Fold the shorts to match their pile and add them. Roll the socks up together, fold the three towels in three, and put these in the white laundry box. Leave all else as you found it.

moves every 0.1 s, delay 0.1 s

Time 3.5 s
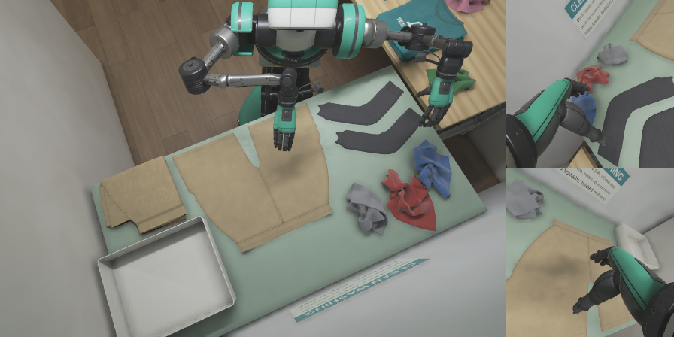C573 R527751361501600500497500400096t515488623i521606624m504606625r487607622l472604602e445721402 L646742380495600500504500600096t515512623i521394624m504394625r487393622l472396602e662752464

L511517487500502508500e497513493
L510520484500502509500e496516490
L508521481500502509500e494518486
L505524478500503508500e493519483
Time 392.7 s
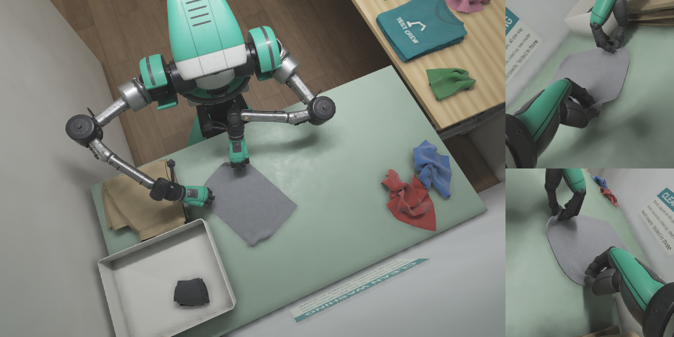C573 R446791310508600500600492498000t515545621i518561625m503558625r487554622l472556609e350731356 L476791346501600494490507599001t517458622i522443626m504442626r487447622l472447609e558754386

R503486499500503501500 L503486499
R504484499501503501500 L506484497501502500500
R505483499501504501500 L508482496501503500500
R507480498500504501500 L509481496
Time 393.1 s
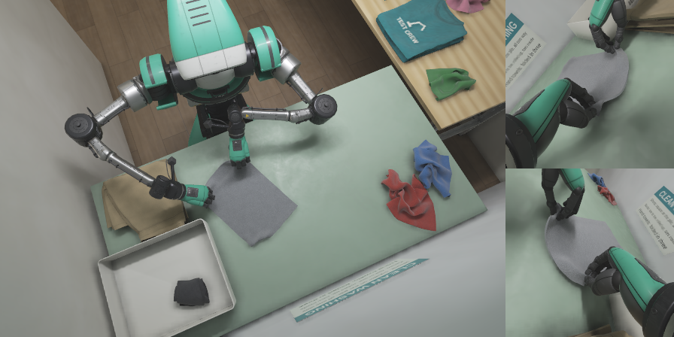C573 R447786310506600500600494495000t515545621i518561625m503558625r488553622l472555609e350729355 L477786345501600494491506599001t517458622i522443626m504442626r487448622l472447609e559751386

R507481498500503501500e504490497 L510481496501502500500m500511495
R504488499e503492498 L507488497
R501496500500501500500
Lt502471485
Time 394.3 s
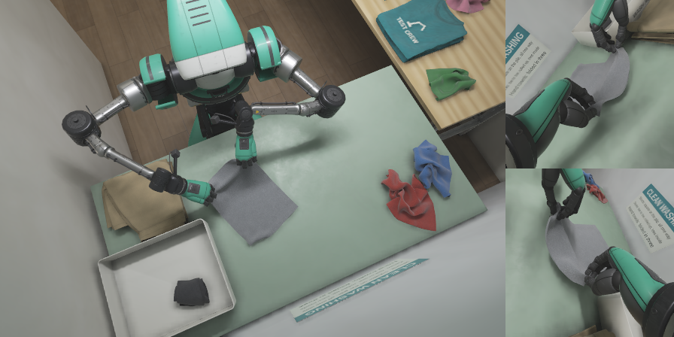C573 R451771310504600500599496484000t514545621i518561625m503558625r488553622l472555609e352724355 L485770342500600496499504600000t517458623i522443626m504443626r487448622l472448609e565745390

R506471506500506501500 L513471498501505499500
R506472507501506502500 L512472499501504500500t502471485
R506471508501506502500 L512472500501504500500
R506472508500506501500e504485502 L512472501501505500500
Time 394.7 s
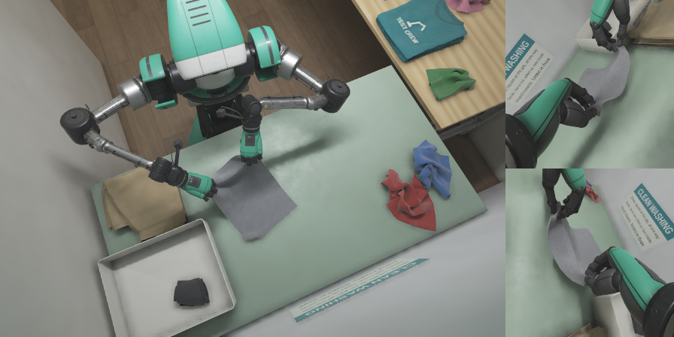C573 R453759312502600500597498476000t514545621i518560625m503558625r488553622l472555609e353720355 L490759342500600497506503600000t518458623i522443626m504443626r487448622l472448609e568740393

R505472509500506501500 L511472502502505500500i498520491m500512494r501502500e505487506
R505472509500506501500 L511472503502505500500
R506472509500506501500 L510472503501504499500
R505473510501506501500 L510473504501504499500t499470484i491517492
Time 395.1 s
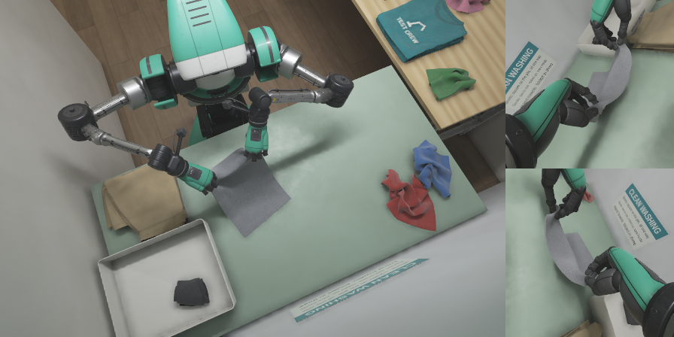C573 R455747316501600500595499468000t514545621i518560625m503558625r488553622l472555609e355714356 L494747343500600500513500599000t521459623i529445625m503443626r488449622l472448609e570735396

R505473511501506501500 L510473505500505500500
R504473513500506501500 L509473506500505500500i492519492m502511495
R504473516500506500500 L508473508500504500500
R502473519500506500500 L507473510501504500500i500521491
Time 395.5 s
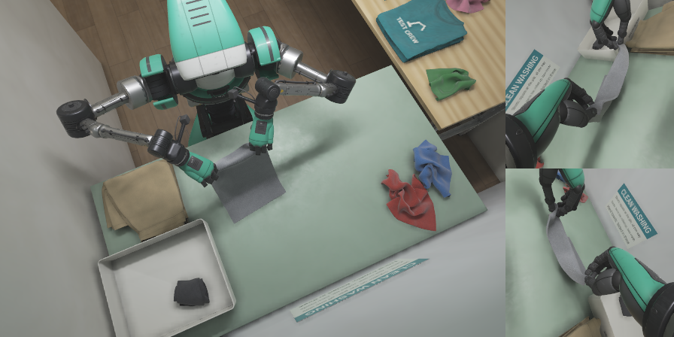C573 R457736321500600500591500459000t514545621i518560625m503558625r488553622l472555609e357709356 L498736345500600500519500598000t517458623i517442626m503445625r488450622l472448609e571732398

R502473520500506500500e502493502 L507473511500505500500
R501473521500506500500e503496499 L506473512500505500500l500501500
R501474523500506501500e504496498 L506474513500504500500r500501499
R500474525500506501500e505495499 L505474515500504500500e501484508
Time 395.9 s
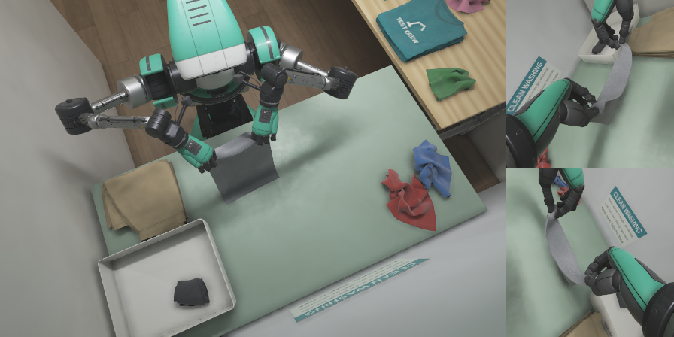C573 R458725329500600500587500452000t514545621i518560625m503558625r488553622l472555609e357706357 L501725350500600500526500597000t523458623i526444626m504445626r488450622l472448609e571728399

R500475526500506500500e506493500 L505475516501505499500e503481511
R500474527500506500500e506493499 L504474517501505500500e502482510
R500474528500506500500e508491499 L503474518500505500500e501484508
R500481522e508493498 L502481514e501488507
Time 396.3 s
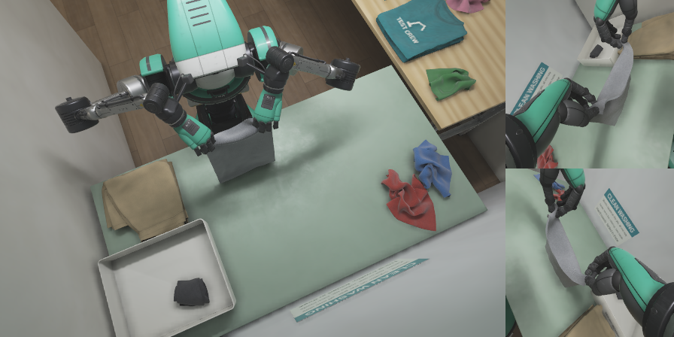C573 R458714340500600500583499444000t513545621i518560625m503558625r488553622l472555609e359703357 L503714356500600500532500595000t523458623i526444626m504445626r488451621l472449609e572721403

R500490511i502480492 L501490507
hold
Rt505526486
hold
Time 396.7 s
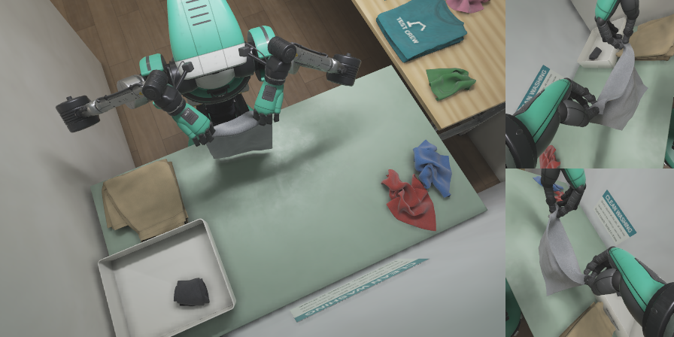C573 R458711345500600500582500442000t516545622i522560625m503557624r488553622l472555609e361702357 L503711359500600500534500594000t523458623i526444626m504445626r488451621l472449609e572718405

Rr500499500
R500500501500501500500t503525486i497479492l500499500
R500499501
L500500500
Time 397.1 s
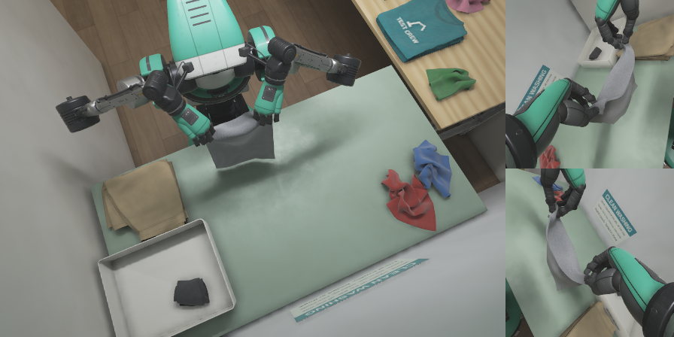C573 R458711345500600500581500442000t515546621i520560626m503555624r488552622l472555609e361702357 L503711359500600500534500594000t523458623i526444626m504445626r488451621l472449609e572718405

hold
Rm501493497
Rt505526486
hold
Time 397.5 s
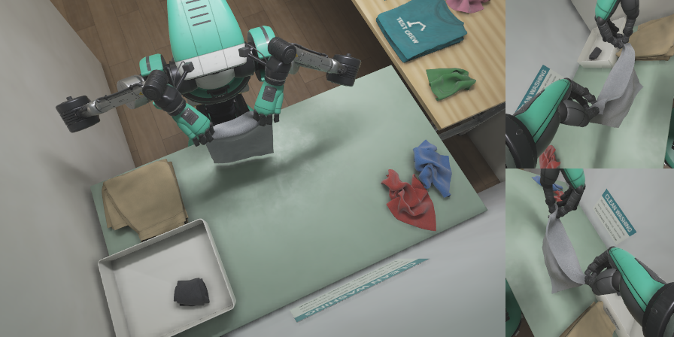C573 R458711345500600500581500442000t514546621i518560626m503555624r488552622l472554609e361701357 L503711359500600500534500594000t523458623i526444626m504445626r488451621l472449609e572718405

Ri501478491
Rr500499500
hold
hold
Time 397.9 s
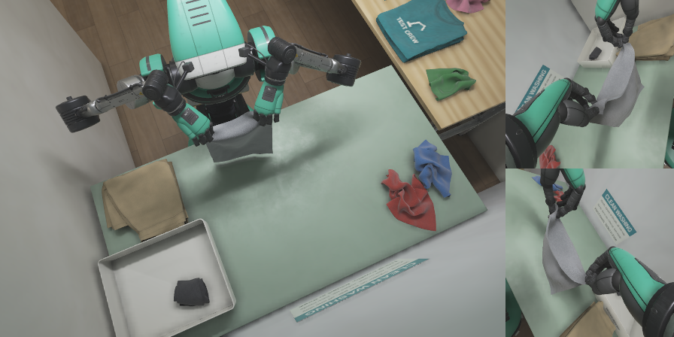C573 R458711345500600500581500442000t513546622i515560626m503555624r488552622l472554609e361701357 L503711359500600500534500594000t523458623i526444626m504445626r488451621l472449609e572718405

hold
hold
hold
L500500500500501500500
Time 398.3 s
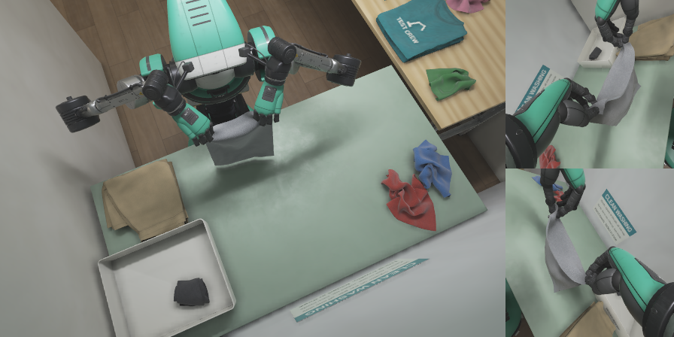C573 R458711345500600500581500442000t513546622i516560626m503555624r488551622l472554609e361701357 L503711359500600500534500594000t523458623i526444626m504445626r488451621l472449609e572718405

hold
hold
hold
hold
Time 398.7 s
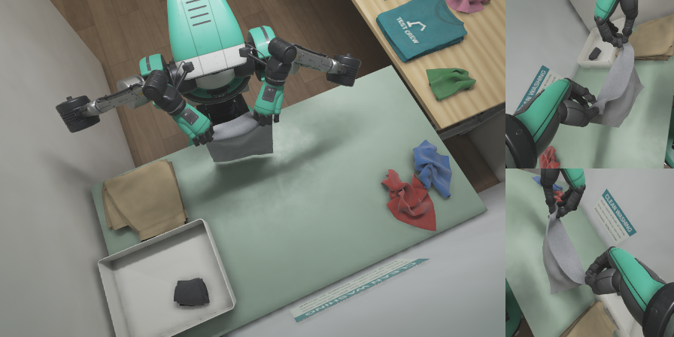C573 R458711345500600500581500442000t514546622i516560626m503555624r488551622l472554609e361701357 L503711359500600500535500594000t523458623i526444626m504445626r488451621l472449609e572718405

hold
hold
hold
hold
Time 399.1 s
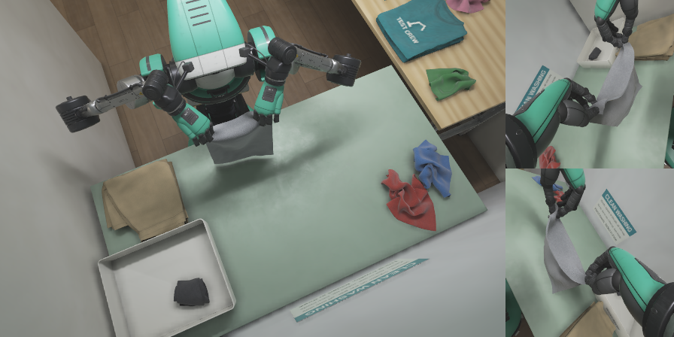C573 R458711345500600500581500442000t514546622i516560626m503555624r488551622l472554609e361701357 L503711359500600500535500594000t523458623i526444626m504445626r488451621l472449609e572718405

hold
hold
hold
hold
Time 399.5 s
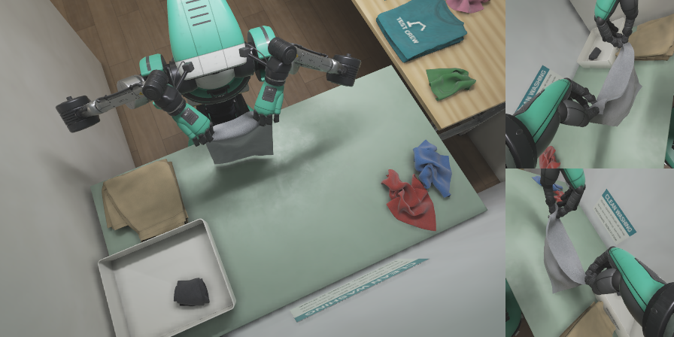C573 R458711345500600500581500442000t514546622i516560626m503555624r488551622l472554609e361701357 L503711359500600500534500594000t523458623i526444626m504445626r488451621l472449609e572718405

hold
hold
hold
hold
hold
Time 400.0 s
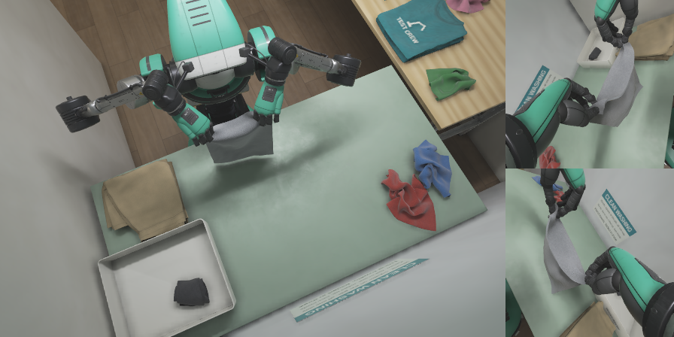C573 R458711345500600500581500442000t514546622i516560626m503555624r488551622l472554609e361701357 L503711359500600500535500594000t523458623i526444626m504445626r488451621l472449609e572718405

hold
hold
hold
R504504489 L503503489
R508509478 L507508478
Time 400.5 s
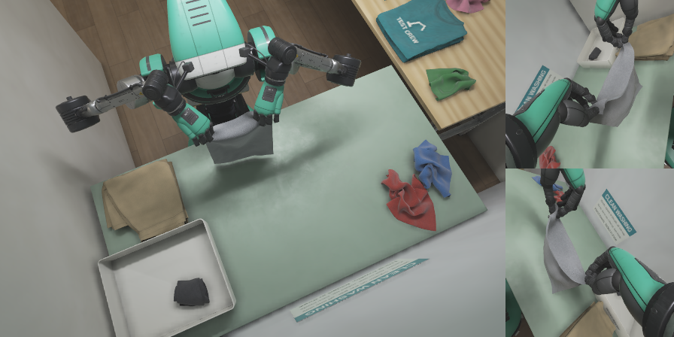C573 R458711345500600500581500442000t514546622i516560626m503555624r488551622l472554609e361701357 L503711359500600500535500594000t523458623i526444626m504445626r488451621l472449609e572718405

R509513472 L509512472
R509513472 L509513472
R508513474 L508513474
R508513475e506503494 L507514475
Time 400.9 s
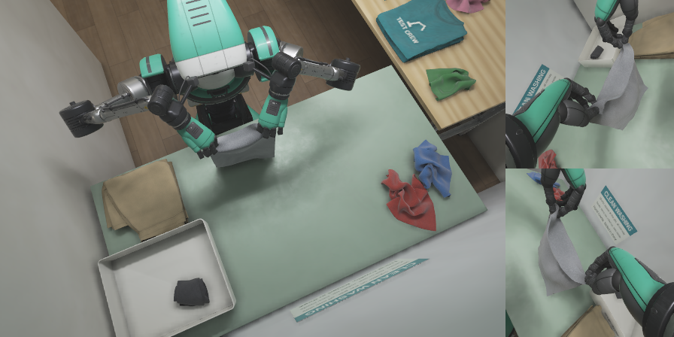C573 R461715335500600500581500442000t514546622i516560626m503555624r488551622l472554609e364703353 L506715349500600500535500594000t523458623i526444626m504445626r488451621l472449609e572721403

R508515475e506503494 L507515476
R508517475e505505493 L508517475
R507519476e504507493 L508518476
R507519477 L507520477
